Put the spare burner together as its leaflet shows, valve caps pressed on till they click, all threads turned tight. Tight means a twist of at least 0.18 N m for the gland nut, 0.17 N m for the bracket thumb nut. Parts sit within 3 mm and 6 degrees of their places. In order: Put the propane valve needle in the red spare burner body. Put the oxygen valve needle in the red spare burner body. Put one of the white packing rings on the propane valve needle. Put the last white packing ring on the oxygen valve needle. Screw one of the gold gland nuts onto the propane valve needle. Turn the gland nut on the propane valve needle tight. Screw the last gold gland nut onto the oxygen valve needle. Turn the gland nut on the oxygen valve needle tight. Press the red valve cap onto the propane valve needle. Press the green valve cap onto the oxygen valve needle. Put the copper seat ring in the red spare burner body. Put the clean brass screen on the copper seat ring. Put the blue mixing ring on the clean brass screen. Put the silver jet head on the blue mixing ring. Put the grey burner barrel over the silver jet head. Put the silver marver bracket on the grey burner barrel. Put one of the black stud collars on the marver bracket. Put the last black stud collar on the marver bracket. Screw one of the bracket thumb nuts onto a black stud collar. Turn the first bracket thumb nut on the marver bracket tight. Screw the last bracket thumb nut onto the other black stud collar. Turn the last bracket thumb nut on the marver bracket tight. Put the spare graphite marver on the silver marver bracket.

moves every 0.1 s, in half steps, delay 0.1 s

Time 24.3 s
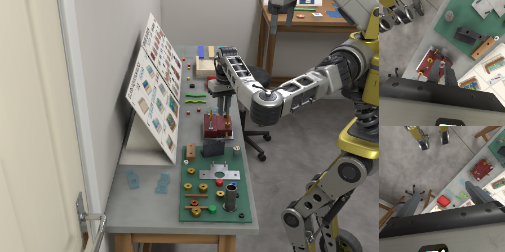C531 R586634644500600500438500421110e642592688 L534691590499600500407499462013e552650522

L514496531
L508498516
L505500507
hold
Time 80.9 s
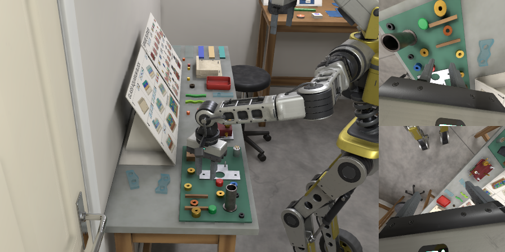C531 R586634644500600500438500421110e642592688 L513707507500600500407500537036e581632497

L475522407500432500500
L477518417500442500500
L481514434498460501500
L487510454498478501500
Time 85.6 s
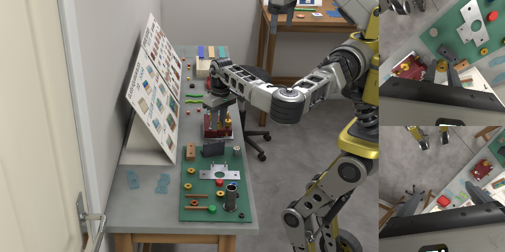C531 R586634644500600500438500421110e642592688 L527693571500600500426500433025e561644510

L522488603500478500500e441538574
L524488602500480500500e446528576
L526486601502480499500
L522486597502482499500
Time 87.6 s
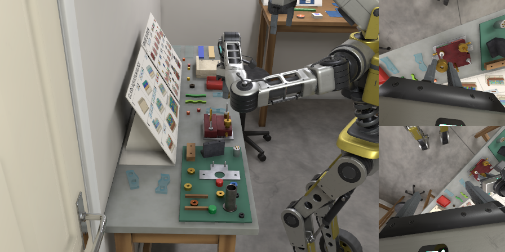C531 R586634644500600500438500421110e642592688 L537692613500600500447500415025e543653544

L500542500
L500532500
L500522500
L500514500
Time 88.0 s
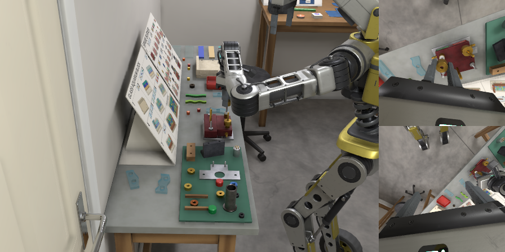C531 R586634644500600500438500421110e642592688 L537699613500600500447500415025e543656543

L500506500
hold
hold
L500508500
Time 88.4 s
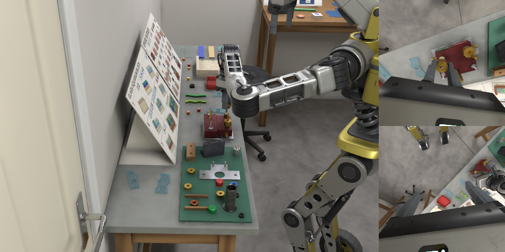C531 R586634644500600500438500421110e642592688 L537700614500600500447500415025e544656543

L500518500
L500528500
L498532501
L500528500
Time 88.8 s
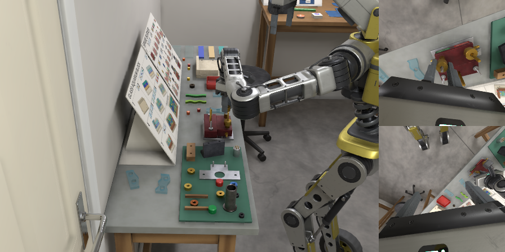C531 R586634644500600500438500421110e642592688 L537706614500600499447500415025e544658542

L500518500503508501500
L500506500503544501500
L500504500500582500500
L500504500500600500500
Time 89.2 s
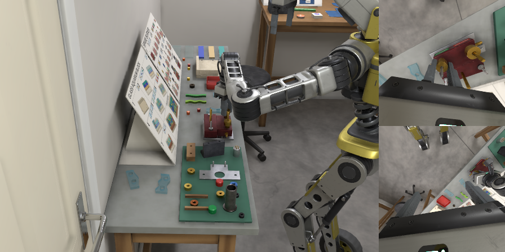C531 R586634644500600500438500421110e642592688 L537708613500600500424500436025e544658542

L500504500500604500500e498490501
L500504500500606500500
L500504500500606500500
L500504500500604500500
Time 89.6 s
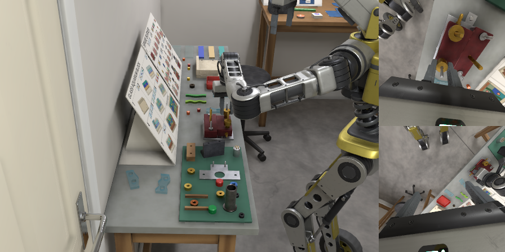C531 R586634644500600500438500421110e641592688 L537708613500600500400500507025e544657542

L500504500500604500500
L500504500500606500500
L498504501500606500500
L498504501500604500500e497488499
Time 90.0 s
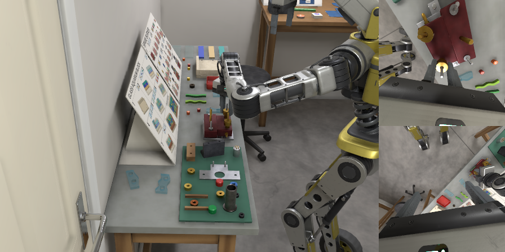C531 R586634644500600500438500421110e642592688 L537708613500600500434500575025e544656542

L498504501500604500500
L500504500500606500500
L498504501501606502500
L498504501500606500500
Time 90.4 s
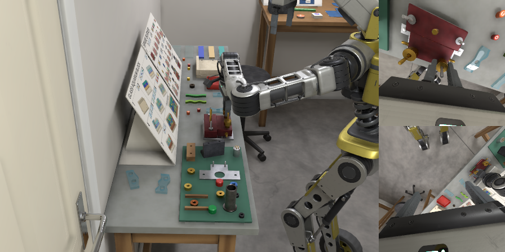C531 R586634644500600500438500421110e642592688 L537708613500600500504500600025e544655542

L498504501500604500500
L499504503500604500500
L499504503500606500500
L500504500500606500500
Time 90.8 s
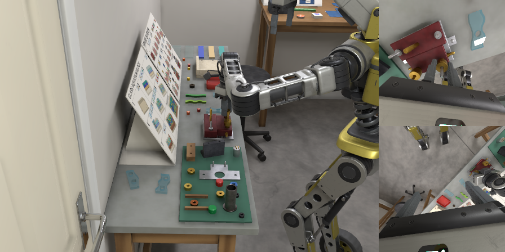C531 R586634644500600500438500421110e642592688 L537708613500600500573500568025e543654542

L500504500500598500500e499492498
L500504500500562500500
L498504501500524500500
hold
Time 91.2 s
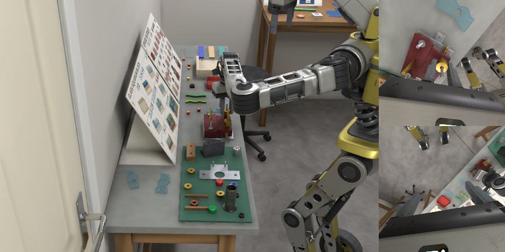C531 R586634644500600500438500421110e641592688 L537708613500600500596500528025e543653542

hold
L500504500500500500510
L500504500500500500508
hold
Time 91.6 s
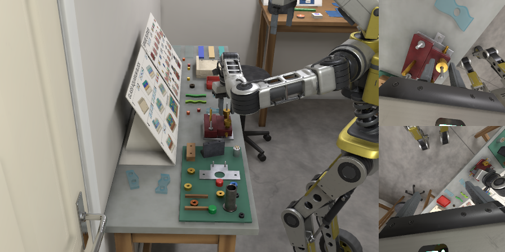C531 R586634644500600500438500421110e642592688 L537708613500600500596500528034e543653542

hold
L500498500500492500500
L500498500500456500500
L500500500500414500500
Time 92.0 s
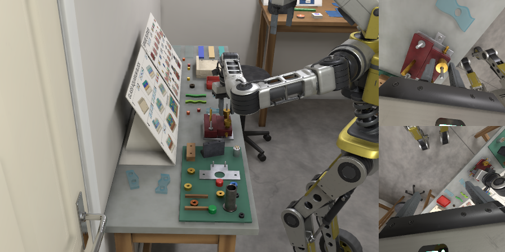C531 R586634644500600500438500421110e642592688 L537708613500600500591500540033e543654542

L500500500500394500500
L500500500500392500500
L499500503500392500500
L501500502500392500500e500502500
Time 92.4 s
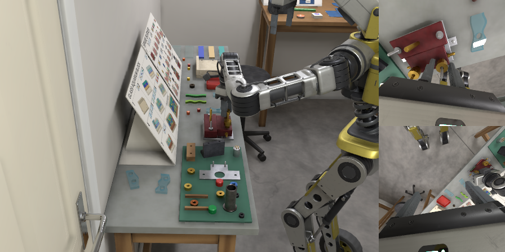C531 R586634644500600500438500421110e642592688 L537708614500600500536500593033e544655542

L500500500500392500500
L499500498500390500500
L500500500500390500500
L500500500498392501500e499500503
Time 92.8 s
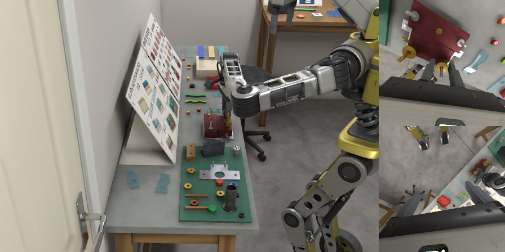C531 R586634644500600500438500421110e642592688 L537708614500600501457500590033e544656542

L500500500498392501500
L500500500500390500500
L500500500500390500500
L500500500500392500500
